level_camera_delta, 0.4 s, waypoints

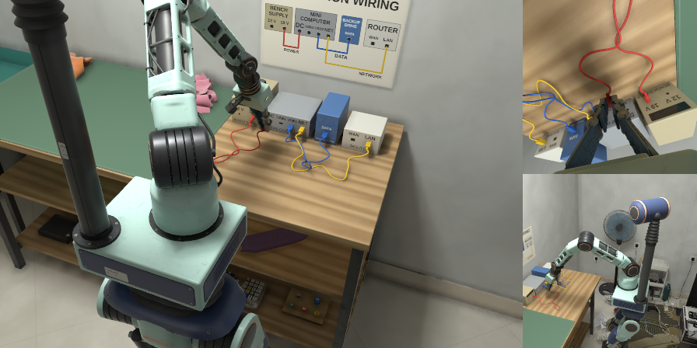R 30 834 1301, 25 91 34, -81 1 58, 10. Base. Camera 917, 1 62 78, 100 -2 0

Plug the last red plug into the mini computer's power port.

R493520542500474500490 B500500500
